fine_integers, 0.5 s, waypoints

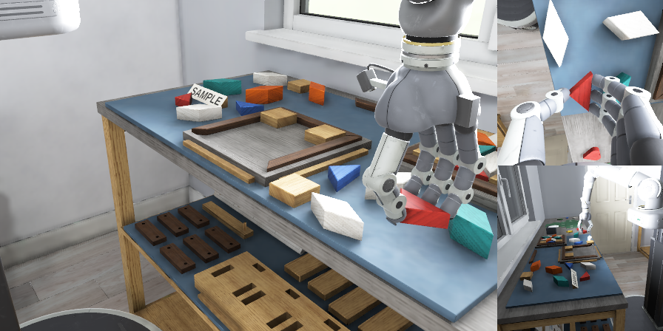R 373 -575 88, 8 -2 -100, 98 -18 8, 36, tips 0 -31 176, 30 28 178, 0 28 178, -30 29 178. Base. Camera -117 -844 375, 57 71 -42, 78 -63 0
37250,-57456,8833,23596,19744,759,3572,0,-3073,17597,3034,2757,17841,0,2829,17801,-3034,2864,17823,0,0,0

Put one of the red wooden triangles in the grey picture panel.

45028,-41350,11993,22663,20280,1324,2075,0,-1504,17130,3034,1880,17637,0,2166,17641,-3034,2026,17644,1,0,2
